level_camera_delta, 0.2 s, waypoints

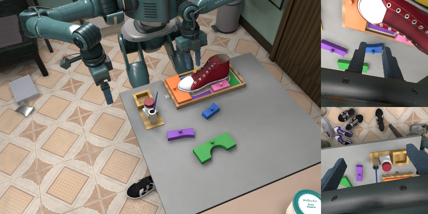R -226 666 632, 0 100 0, -44 0 90, 110. L 87 752 827, 10 97 -23, 92 1 40, 30. Base. Camera 1647, -4 77 63, 100 6 0

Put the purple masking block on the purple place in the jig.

R500500500 L480520440499501500500 B500500500
